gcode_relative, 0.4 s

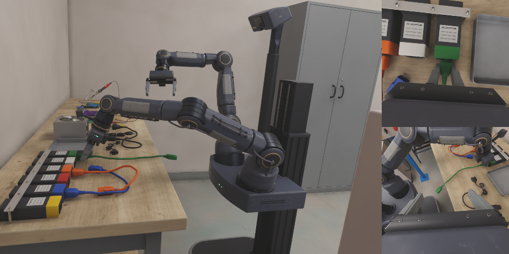R 422 -165 247, 14 72 -68, 97 -25 -7, 110. L 736 40 20, 45 1 -89, 0 -100 0, 25. Camera 633 1135 411, -26 -94 -23, -96 25 7

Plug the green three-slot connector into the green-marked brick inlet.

T1 G91 G1 X0.3 Y-0.2 Z0.0
T2 G91 G1 X6.4 Y0.0 Z0.0 A0.0 B0.0 C0.0 S0.3
